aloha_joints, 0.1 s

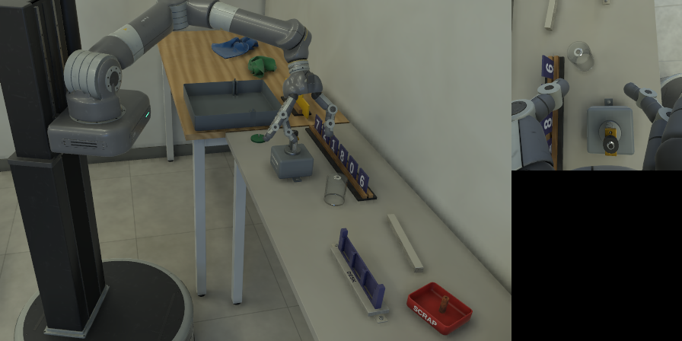R joints -75 76 -87 100 32 69 131, 642 87 173, 26 -51 -82, -95 -28 -13, 80, tips 0 -52 176, 30 123 158, 0 51 178, -30 123 158. Torso joints 745. Base. Camera 590 -1248 829, -6 86 -51, 99 10 4
[-1.308, 1.322, -1.526, 1.742, 0.566, 1.211, 2.278, 0.53, 0.000, -0.052, 0.176, 0.030, 0.123, 0.158, 0.000, 0.051, 0.178, -0.030, 0.123, 0.158, 0.745, 0.000, 0.000, 0.000]

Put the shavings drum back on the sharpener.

[-1.355, 1.319, -1.469, 1.859, 0.663, 0.882, 2.066, 0.53, 0.000, -0.052, 0.176, 0.030, 0.126, 0.156, 0.000, 0.051, 0.178, -0.030, 0.125, 0.156, 0.746, 0.000, 0.000, 0.000]
